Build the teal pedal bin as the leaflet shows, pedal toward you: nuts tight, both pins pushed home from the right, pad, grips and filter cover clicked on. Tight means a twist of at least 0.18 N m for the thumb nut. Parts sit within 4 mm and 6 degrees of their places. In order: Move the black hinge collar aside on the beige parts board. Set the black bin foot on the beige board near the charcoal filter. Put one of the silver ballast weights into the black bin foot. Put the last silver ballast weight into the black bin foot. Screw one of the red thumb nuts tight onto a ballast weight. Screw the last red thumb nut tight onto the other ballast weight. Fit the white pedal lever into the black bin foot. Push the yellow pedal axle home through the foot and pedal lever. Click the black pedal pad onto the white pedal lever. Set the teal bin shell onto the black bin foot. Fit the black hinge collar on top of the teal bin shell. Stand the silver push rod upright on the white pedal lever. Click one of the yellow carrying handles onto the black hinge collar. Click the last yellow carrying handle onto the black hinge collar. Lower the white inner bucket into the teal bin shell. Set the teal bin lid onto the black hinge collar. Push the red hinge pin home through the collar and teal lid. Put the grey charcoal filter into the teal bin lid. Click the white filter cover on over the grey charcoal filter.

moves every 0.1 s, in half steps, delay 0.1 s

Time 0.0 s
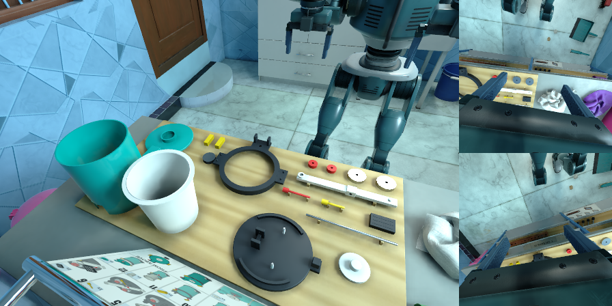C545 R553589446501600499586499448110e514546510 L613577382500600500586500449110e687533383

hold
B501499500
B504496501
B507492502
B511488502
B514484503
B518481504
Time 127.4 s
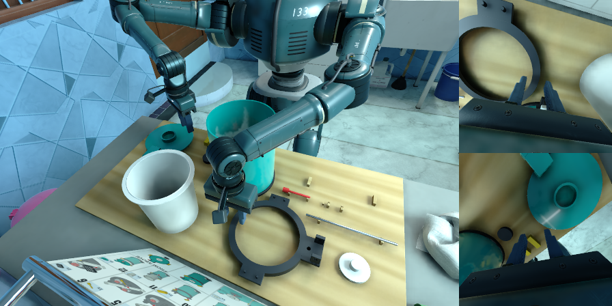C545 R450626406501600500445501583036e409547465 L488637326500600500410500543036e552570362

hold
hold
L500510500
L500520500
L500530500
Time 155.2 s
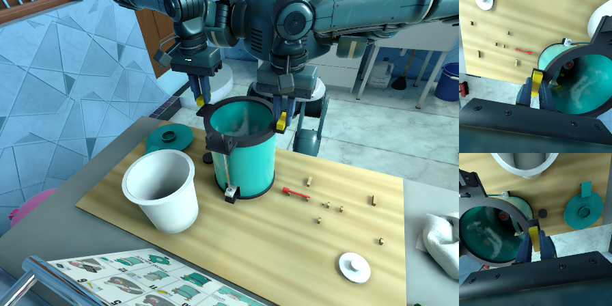C545 R473584380502600500410502543015e426531440 L520589358500600500409500542015e595533361

hold
hold
R498502496500498500500
R497504493
R497508493500498500500e504496498
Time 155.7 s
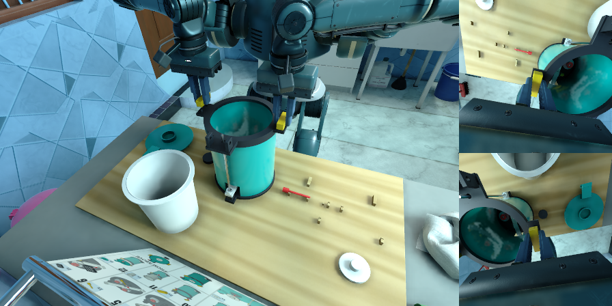C545 R473585379502600499409502542015e426531439 L520589358500600500409500542015e595533361

R498512496e502498499
R500514500
R500516500
R500514500
R500510500
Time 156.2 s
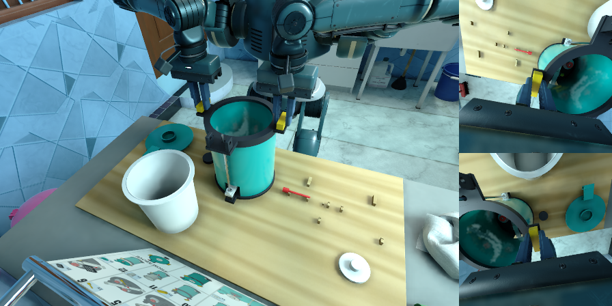C545 R472589378501600499409502542015e426532439 L520589358500600500409500542015e595533361

hold
hold
R500506500 L500510500
R500512500 L500522500
L500528500
L500532500
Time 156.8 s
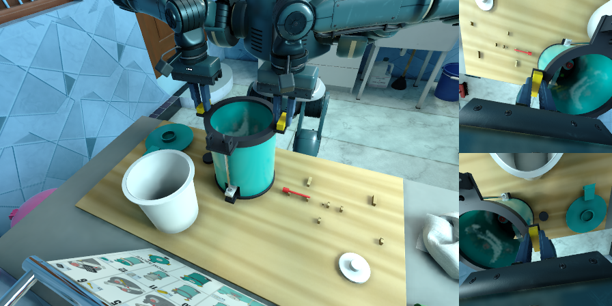C545 R473589378501600499409502542015e426532439 L520589358500600499409500542015e595533361

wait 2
R500516500 L500522500
R500522500 L500512500
R500528500 L500510500
R500532500
R500534500
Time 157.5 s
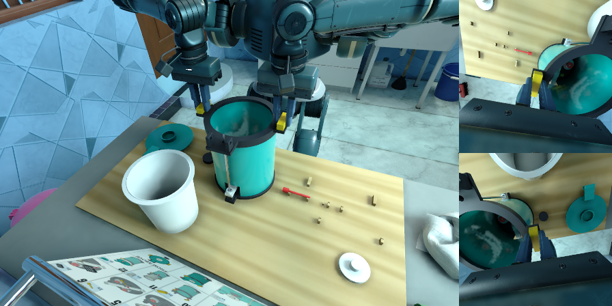C545 R472589378501600498409502542015e426533439 L520589358500600499409500542015e595533361

R500532500
R500518500 L500506500502500499500
R500506500 L500502500e497492504
R500498500 L500496500
R500492500 L500492500
R500490500 L499492498
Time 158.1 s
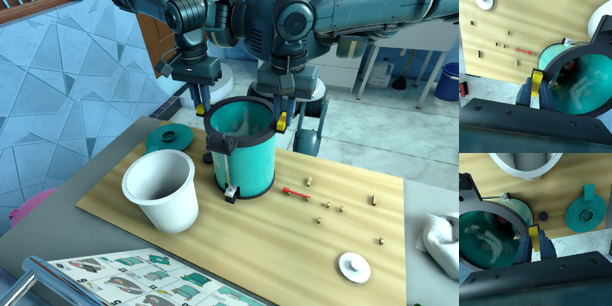C545 R472589378502600499409502542015e426532439 L520589358500600500409500542015e595532362

L500496500
hold
L500500500
R500502500
R500506500 L500506500
R501510502500500500509 L500510500500500500509
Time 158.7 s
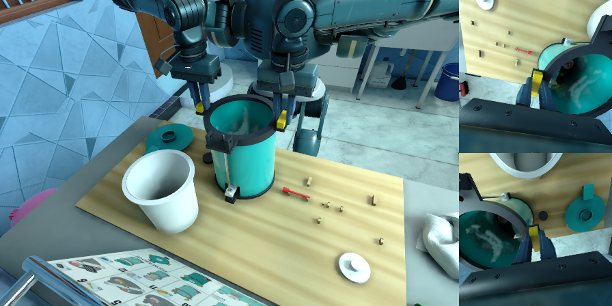C545 R472588378502600499409502542015e426532439 L520588358500600500409500542015e595532362

hold
R500502500500500500516 L500502500500500500516
hold
hold
hold
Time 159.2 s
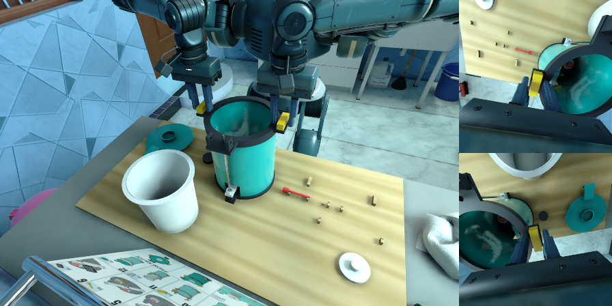C545 R472589379501600499409502542031e426532439 L520589358500600500409500542031e595532362

R500498500 L500498500
R500480500 L500480500
R498462496500496500500 L503460496500498500500
R487458482500480500500 L519456484502490499500
R474466464500462500500 L539466470505478497503
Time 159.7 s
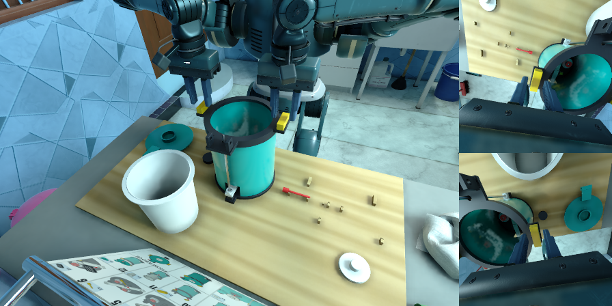C545 R471583377502600499407502536031e427531439 L522582357500600501408500539031e596530363

R464492449500438500500 L552498460510460497500
R461516441501420502500 L555534458514442498500
R463538442501414502500 L539568466517430498500
R469550446498412501500e509534469 L518590478518426500500
R478558451498412501500 L501600488519426502500e514538489
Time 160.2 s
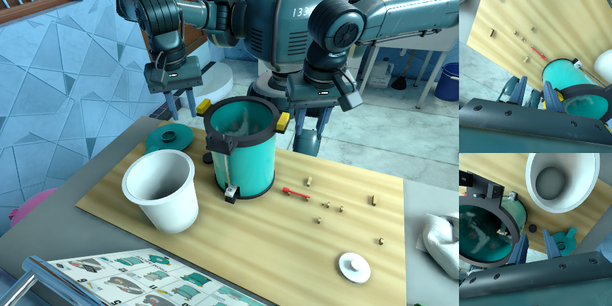C545 R462588362501600500406501466031e430539431 L533594348497599514401500485034e606538362

R485562454500416500500 L489604496518426505500
R492558460500436500500 L480604501515424508500
R496548469498460501500 L475602503514424511500
R498526483498480501500 L469598510513426514500
R499508494 L465594515511432513500
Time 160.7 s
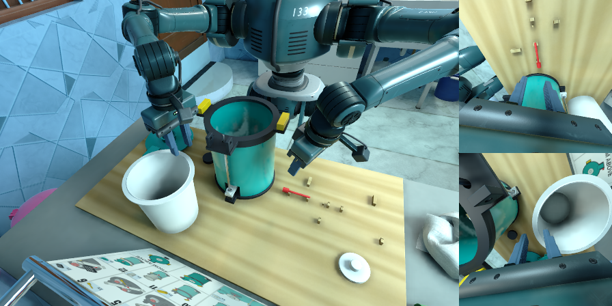C545 R459602352501600500435500424031e433547424 L527622348476595520436500423034e609550359

L467580514507450510500e492528493
R500500500500500500500 L473562513503474507500e483518493
L485534510502490504500
hold
L500500500
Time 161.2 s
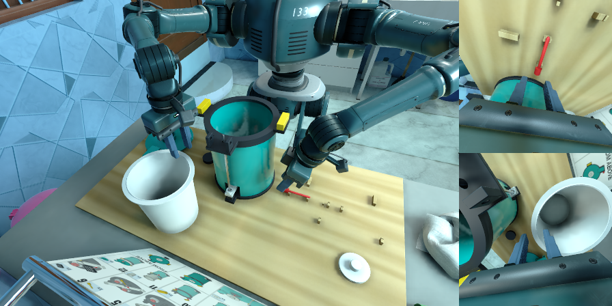C545 R459602352501600500435500424031e433547423 L521636350466593517457501410034e606554357

hold
hold
hold
R499500503
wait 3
R499512498 L500510500
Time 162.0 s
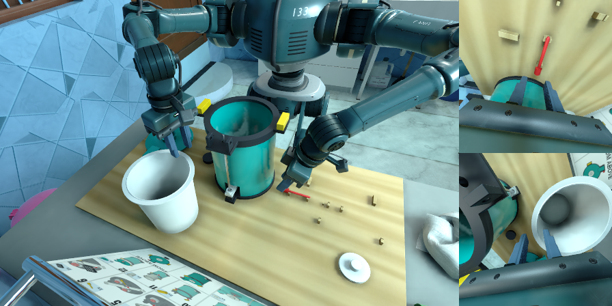C545 R459602353501600500435500424031e433547424 L521636350466593517457500410034e606554357

R499522498 L499522498
R500522500 L499532498
R500514500 L500532500
R500510500 L501524502
R500510500 L500512500
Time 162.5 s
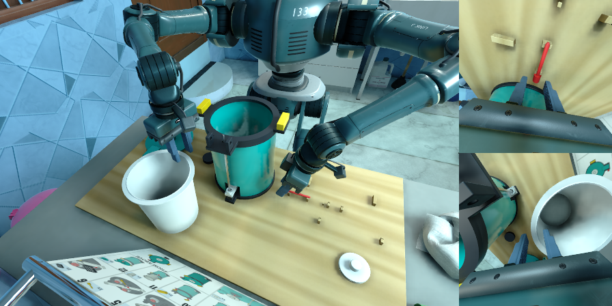C545 R459606352501600500435500424031e433549423 L521642350466593517457500410034e605558357

L500506500
hold
hold
R500500500500500500469 L500498500500500500466
hold
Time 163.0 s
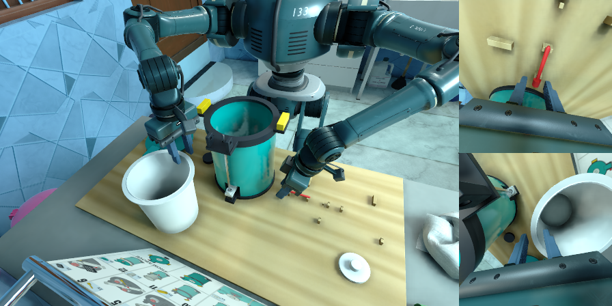C545 R459607352501600500435500424030e433550423 L521644350466593517457500410034e604558356

hold
hold
hold
hold
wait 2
R500480500
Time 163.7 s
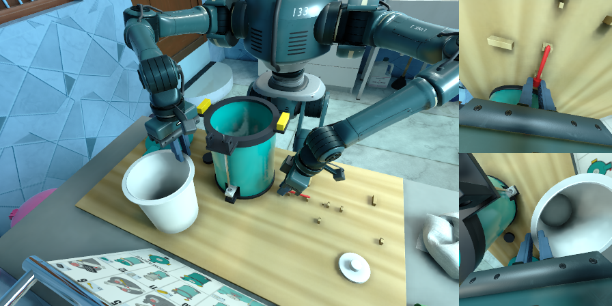C545 R459607352501600499435500424013e433550423 L521643350466593517457500410012e604558356

R501458502
R502428508
R503406516
R504392522
R506388526
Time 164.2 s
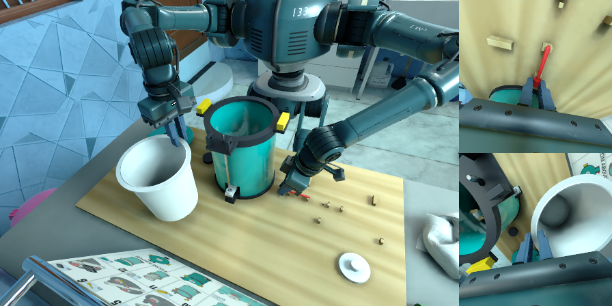C545 R460590355501600500435500424013e433541426 L521643350466593517457500410012e604558356

R509388527
R511388528
R516392532e521440521
R522394536e527426529
R536402543e531426536
